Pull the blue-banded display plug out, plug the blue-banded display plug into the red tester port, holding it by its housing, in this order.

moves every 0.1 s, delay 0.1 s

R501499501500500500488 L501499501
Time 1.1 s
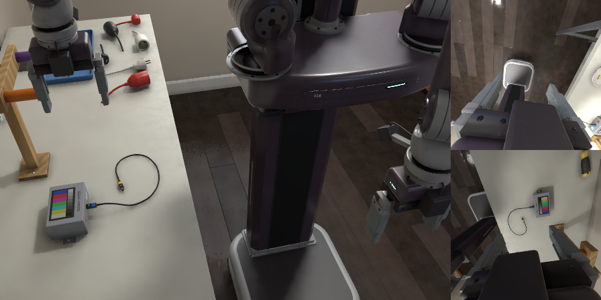C542 R430615411500600500403500476094e479510424 L571640356500600500403500478094e588530398

R501500501500503500500
R500502501500507500484
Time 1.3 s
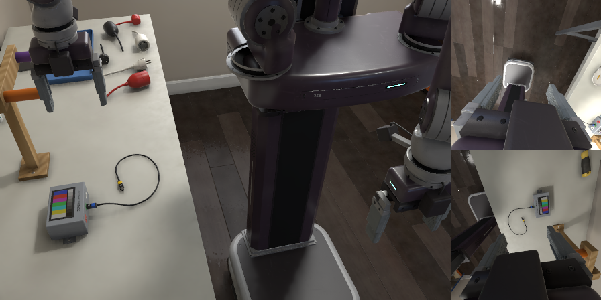C542 R430615411500600500403500477082e479510424 L571640356500600500403500478094e588530398

R499506501500512500500
R498509501500516500487
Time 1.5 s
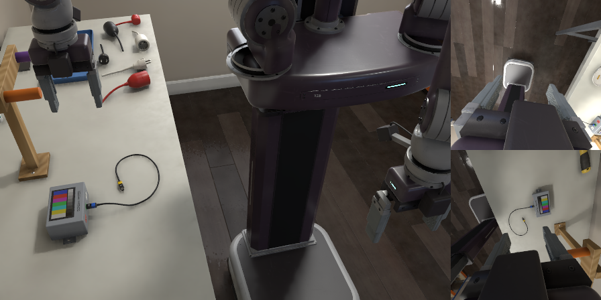C542 R430616411500600501401500484069e478511423 L571640356500600500403500478094e588530398

R497513502500518500500
R496518502500519500488
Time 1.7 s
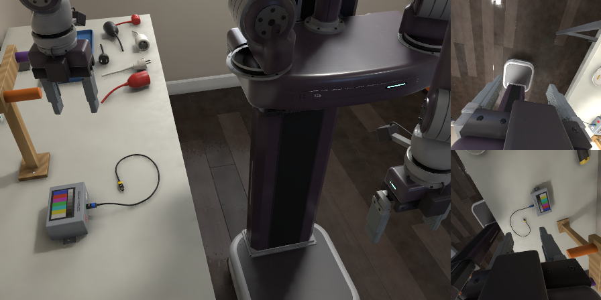C542 R429620411500600501400500500056e475513423 L571640356500600500403500478094e588530398

R495521502500518501500
R495524502500518501488
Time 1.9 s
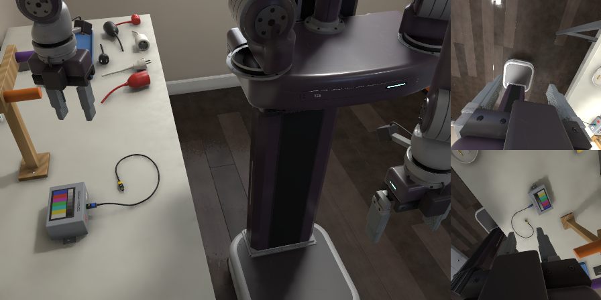C542 R428623411501600501401501511044e473514423 L571640356500600500403500478094e588530398

R496526502500518500500
R496526502499518500500
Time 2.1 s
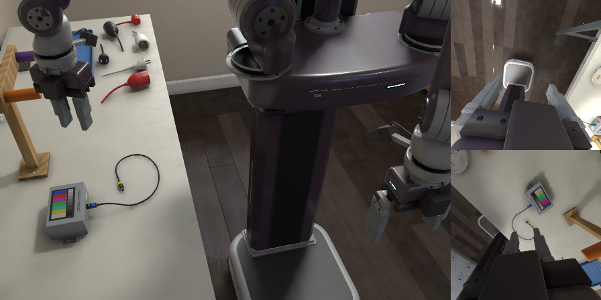C542 R427629412501600501403500525032e470517422 L571640356500600500403500478094e588530398

R496526502499518501500
R497526502500518501500
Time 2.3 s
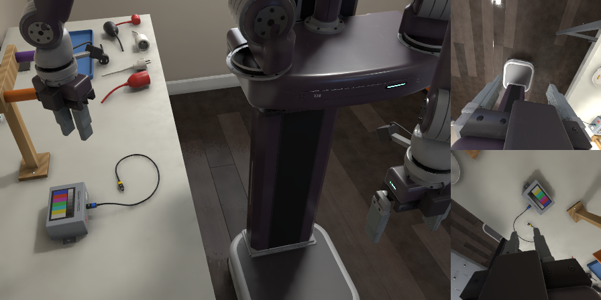C542 R425636412501600500409501541032e464523421 L570640356500600500403500478094e588530398

R498527502500518501500
R498526501500518501500
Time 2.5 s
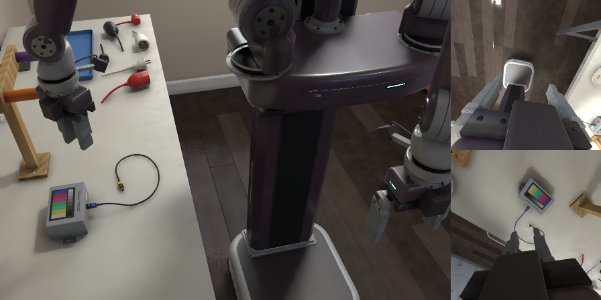C542 R425641412500600500414500551032e462525421 L571640356500600500403500478094e588530398

R498525501500518501500
R499524501500518500500
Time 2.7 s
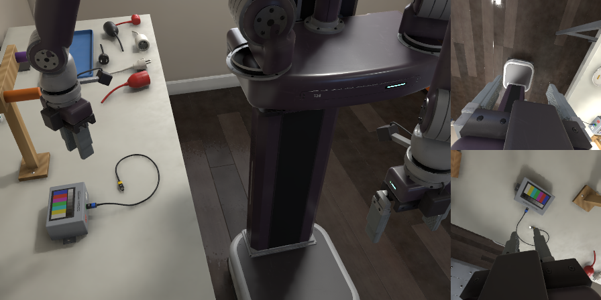C542 R424648412500600500424500565032e457531420 L571640356500600500403500478094e588530398

R499522502500518500500
R499520502500518501500
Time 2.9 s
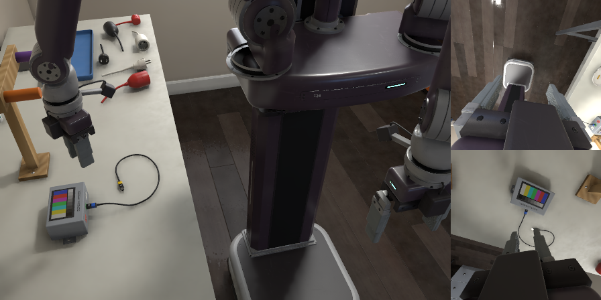C542 R424652412501600500431500572032e456533420 L571640356500600500403500478094e588530398

R500517501500518501500
R500514500500518501500
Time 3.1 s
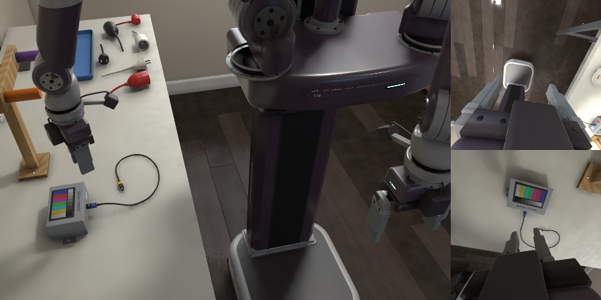C542 R423657412500600500442500581032e453537419 L570640356500600500403500478094e588530398

R500511501500518500500
R501509501499518500500
